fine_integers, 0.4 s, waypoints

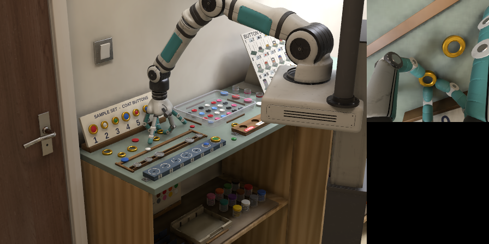R 632 -217 1, 0 0 -100, 95 -31 0, 26, tips 0 -21 133, 112 -36 130, 12 17 133, -13 17 133, -112 -37 129. Base. Camera -89 1738 955, 28 -87 -40, -95 -30 -1
63207,-21673,105,25404,18468,-47,2643,0,-2102,13262,11171,-3604,13036,1245,1708,13306,-1275,1730,13296,-11220,-3659,12945,0,0,0

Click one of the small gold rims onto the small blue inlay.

61385,-20821,2561,25403,18467,-55,1057,0,-1758,13024,10205,-3298,13839,1033,1423,13046,-1063,1549,13037,-10208,-3334,13796,11,-8,0
